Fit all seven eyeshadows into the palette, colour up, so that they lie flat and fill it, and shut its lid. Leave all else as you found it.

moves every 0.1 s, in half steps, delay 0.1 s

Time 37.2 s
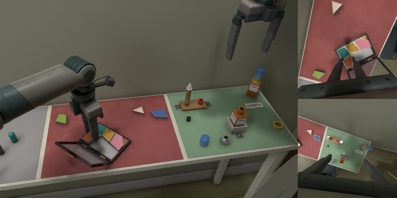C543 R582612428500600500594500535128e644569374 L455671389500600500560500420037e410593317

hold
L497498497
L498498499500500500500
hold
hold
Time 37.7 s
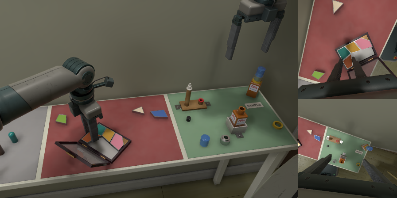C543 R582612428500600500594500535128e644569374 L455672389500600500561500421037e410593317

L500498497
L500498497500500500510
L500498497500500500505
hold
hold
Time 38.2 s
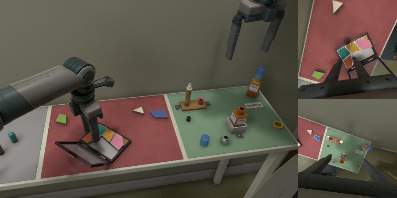C543 R582612428500600500594500535128e644569374 L455672389500600500560500420042e410593317

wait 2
L500488497
L500478497
L504466501
L512464507
L535472527500502500500
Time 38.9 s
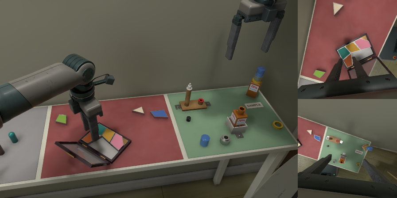C543 R582612428500600500594500535128e644569374 L455669389500600500560500420042e410592317

L561484546500504500500e563494550
L593492570500508500500e598504576
L613496586500508500500e623510587
L626498595500510500500e644512589
L629498598501510498500
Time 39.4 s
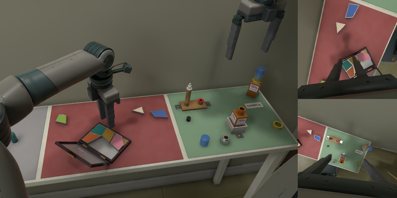C543 R582612428500600500594500535128e644569374 L470666401500600499558499418042e423591327

L623498593503510500500
L613498584503508500500
L585498563
L558500543503504500500
L529504522
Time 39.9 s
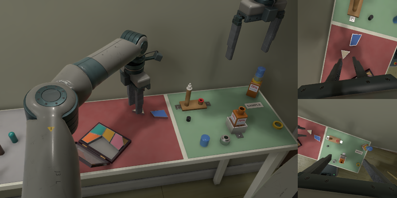C543 R583612428500600500594500535128e644569374 L492666418500600499553499415042e452595341

L512510507
L502514501
L501514498
L500510497
hold
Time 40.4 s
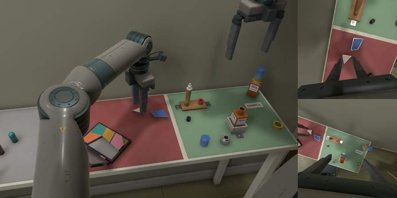C543 R582612428500600500594500535128e644569374 L495668421501600500552499415042e458597343

hold
hold
L500502497500500500509
L500508497
L500518497
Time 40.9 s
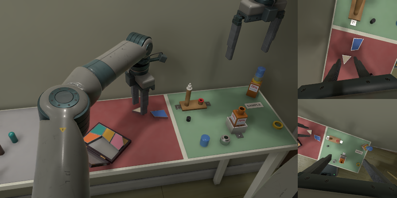C543 R582612428500600500594500535128e644569374 L495669421501600500552500415051e458597343

L498524496
L498524496
L498518496
L500510497
hold
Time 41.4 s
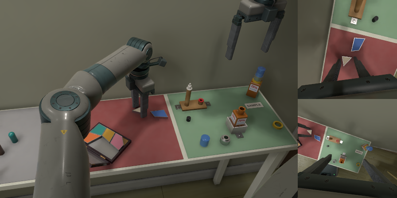C543 R582612428500600500594500535128e644569374 L495674421501600500552499415051e458600343

hold
hold
L498498496502500501482
Le512496502
hold
L500498497500500500500
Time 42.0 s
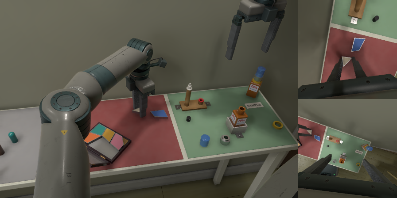C543 R582612428500600500594500535128e644569374 L495674421500600500552500415037e458600343

L500496497
L500484497
L498468496
L496452492500506500500
L492446488500514500500
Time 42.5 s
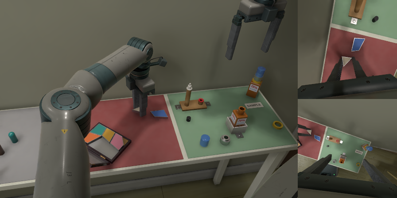C543 R582612428500600500594500535128e644569374 L495673421500600500552500415037e458599343

L481458473500540500500e469472490
L469474456500566500500
L456490437500596500500
L446494424498616499500
L442496417498628499500e395496457
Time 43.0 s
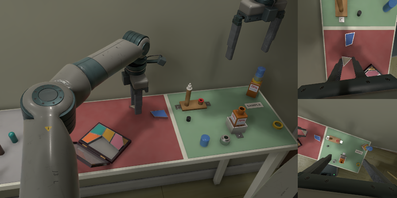C543 R582612428500600500594500535128e644569374 L491666415500600500524500403037e449594340

L440498413498632499500e399498455
L440498413498634499500e403496450
L441498412497636500500
L439498410497636500500
L438498412497636500500
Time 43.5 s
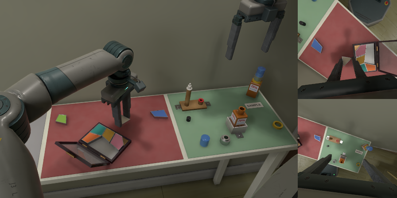C543 R582612428500600500594500535128e644569374 L480665399500600500439500421037e428593331

L440498413498634499500e418512442
L441498417498630499500e425510443
L449498426498614499500e436506446
L459498440498594499500e449504455
L472498458500562500500e469502472
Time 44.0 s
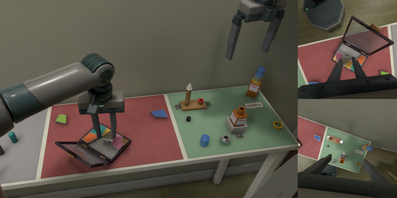C543 R582612428500600500594500535128e644569374 L468665383500600500400500499037e411594319

L484498476500536500500e485506487
L493504489e494506495
L497510495e502514504
L500516497e503514505
L500516497e503516505
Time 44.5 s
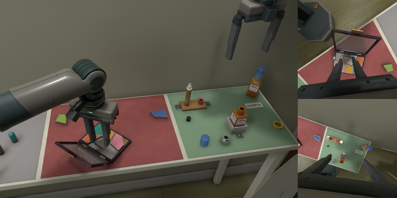C543 R582612428500600500594500535128e644569374 L464666378500600500404500527037e407595315

L500512497e502506501
Le502504501
hold
hold
hold
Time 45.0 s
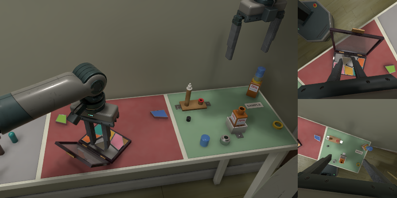C543 R582612428500600500594500535128e644570374 L464669377500600500404500527037e407596315

hold
L500500497
L500502497
L500506497
L500512497
L500516497
L500518497
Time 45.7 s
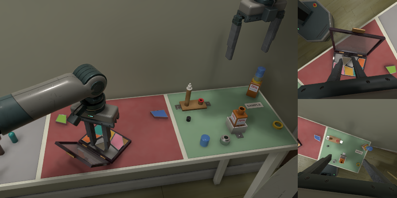C543 R582612428500600500594500535128e644570374 L465670377500600500404500527037e407597315

L500516497
L498510496
hold
L497500495
hold
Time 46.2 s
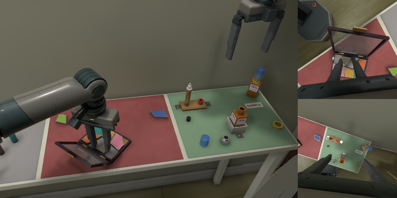C543 R582612428500600500594500535128e644570374 L464673377500600500404500527037e407599315

hold
hold
L500498497500500500510
L500498497500500500505
hold
hold
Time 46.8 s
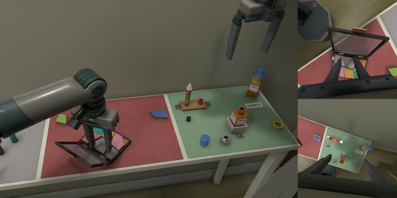C543 R582612428500600500594500535128e644570374 L464673377500600500404500527043e406599315

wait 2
L498488499
L498476499
L494462501
L486458507500496500500
L462468523500488500500
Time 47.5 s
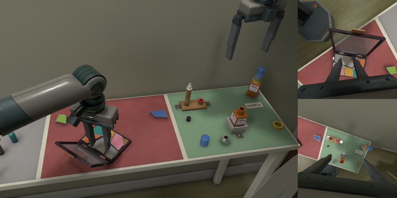C543 R582612428500600500594500535128e644570374 L464669377500600500404500527042e406597315

L437482541500478500500
L406492562500466500500
L385498578500460500500e506506508
L370498590500454500500e514506514
L366500591502454501500e524508525
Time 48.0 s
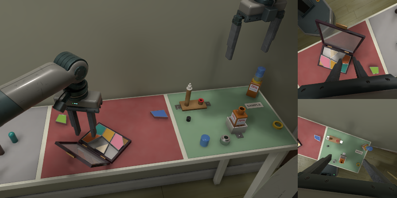C543 R582612428500600500594500535128e644570374 L449666388501600499400501509042e406596314

L373500589502456501500e534506531
L384500580502460501500e542508537
L411498563503470503500e540508536
L438498542503478503500
L466504521
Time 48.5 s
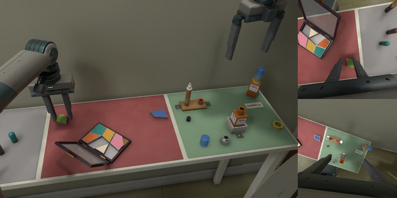C543 R582612428500600500594500535128e644569374 L426666404501600499402501481042e412597320

L482510509
L493514502
L498516499
hold
hold
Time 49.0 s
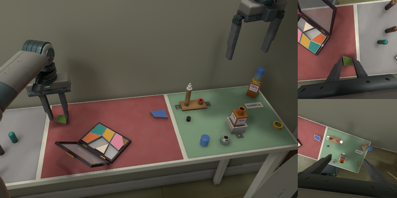C543 R582612428500600500594500535128e644569374 L423669407500600500402500478042e414599321

hold
L500500497
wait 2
L500502497500500500509
L500506497
L500516497
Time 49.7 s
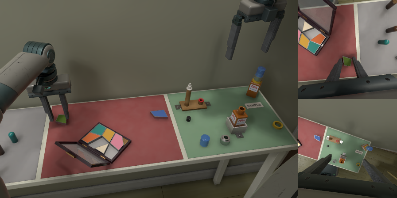C543 R582612428500600500594500535128e644569374 L423669407500600500402500478044e414600321

L500524497
L500524497
L500518497
hold
hold
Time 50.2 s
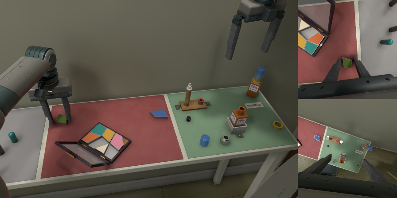C543 R582612428500600500594500535128e644569374 L423673407500600500402500478051e414602322

hold
hold
L500498497500500500482
hold
hold
hold
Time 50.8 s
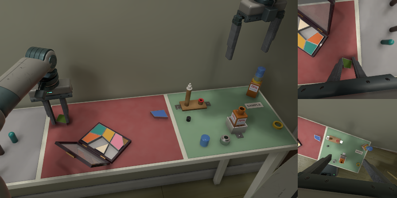C543 R582612428500600500594500535128e644569374 L423674407500600500402500478037e414602322

L500490497
L498478496500500500495
L500462497500498500500
L502450494500492500500
L515452489500476500500
L531466479500452500500e495474493
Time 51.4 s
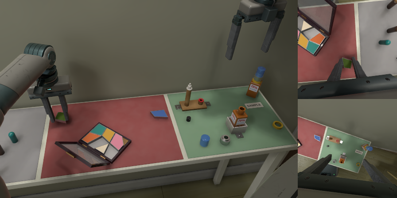C543 R582612428500600500594500535128e644569374 L424670406500600500403500477037e414600321

L550482469500428500500
L562492460500408500500
L570496454500394500500
L575498451500386500500e487490487
L578498450500382500500e492488491
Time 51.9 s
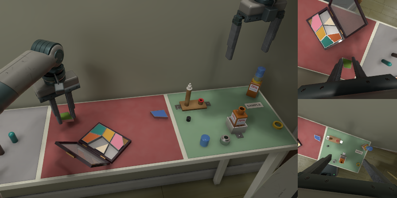C543 R582612428500600500594500535128e644569374 L431665402500600500419500441037e411596318

L579498449498380499500e497484495
L579498449500378497500
L582498449500378497500
L581498450500378500500
L581498450500378500500e507484504
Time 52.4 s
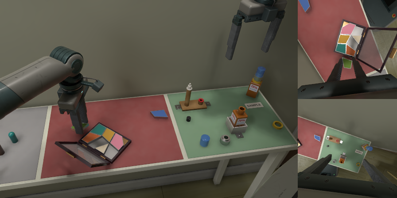C543 R582612428500600500594500535128e644569374 L449666392500600500496500400037e409593316

L581498450498378499500e512482507
L582498449498378499500e514482509
L581498447498378499500e517482511
L575498451500384500500e518482513
L563496459500402500500e518484513
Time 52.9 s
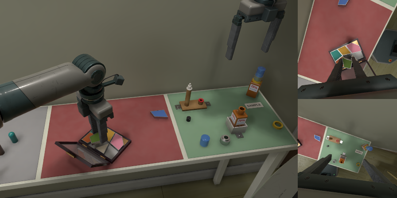C543 R582612428500600500594500535128e644569374 L465666382500600500571500430037e410589317

L547498469500426500500e515488510
L528498479498454499500
L512502489
L504506495
L500512497
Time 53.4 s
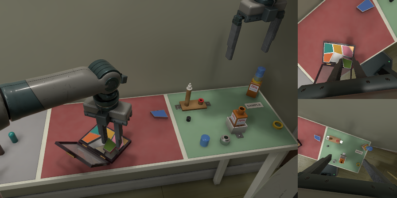C543 R582612428500600500594500535128e644569374 L474665376500600500596500472037e413586319

L500516497
L500514497
hold
hold
hold
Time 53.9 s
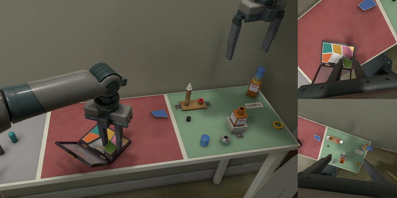C543 R582612428500600500594500535128e644569374 L474668376500600499596500473037e413588319

hold
L500502497
L500504500
L500512500
L500516500
L500516497
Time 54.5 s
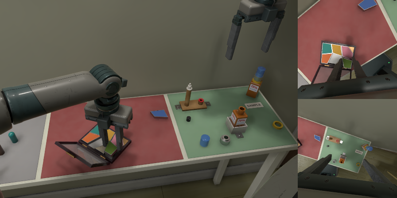C543 R582612428500600500594500535128e644569374 L474670377500600499596500473037e413588319

L500512497503500500500
hold
hold
hold
hold
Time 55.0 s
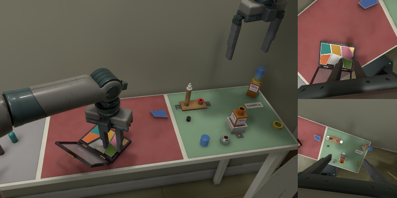C543 R582612428500600500594500535128e644569374 L475672377500600500596500472037e413590319

L498498499500500500510
L498498499500500500505
hold
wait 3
L498490496
L500480497
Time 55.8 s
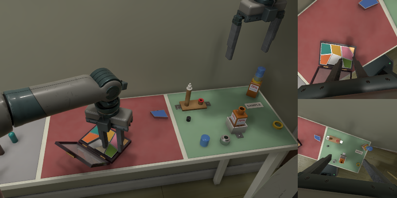C543 R582612428500600500594500535128e644569374 L474672377500600500596500472042e413590319

L503468500500504500500
L509464508500510500500
L529470527500526500500
L551482548500546500500
L580494572500570500500e591508569
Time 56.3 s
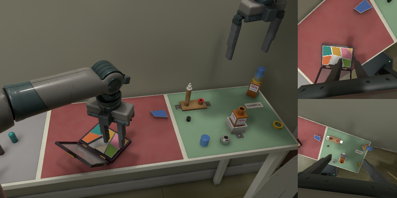C543 R582612428500600500594500535128e644569374 L477666379500600500594500465042e414588320

L599498591500586500500
L611498604500598500500
L616498607500602500500
L618498609501604498500
L618498609503604500500e670528564
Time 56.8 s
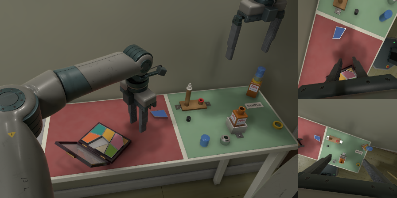C543 R583612428500600500594500535128e644569374 L494666396500600499563499422042e436591335

L608498601503596500500
L597500589503586500500
L573498566503564500500
L546500541503542500500
L522504521503522500500
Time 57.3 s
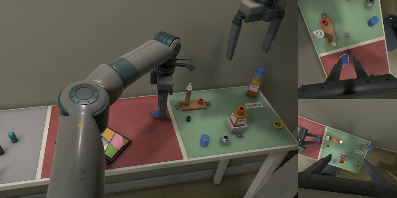C543 R583612428500600500594500535128e644569374 L516666416500600498501498400042e468596345

L506512508
L502514501
L500514500503500500500
L498510499
hold
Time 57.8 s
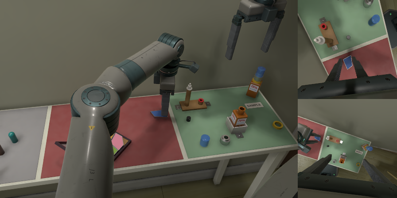C543 R582612428500600500594500535128e644569374 L518669418500600499495499400042e474598346

hold
hold
hold
L500500497500500500509
L500506497
L500514497
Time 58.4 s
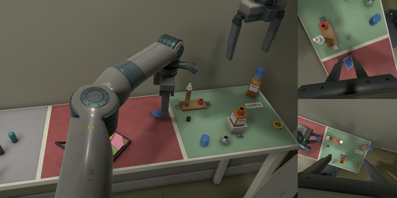C543 R582612428500600500594500535128e644569374 L518669418500600500495500400050e473599346

L498522496
L498522496
L498518496
hold
hold
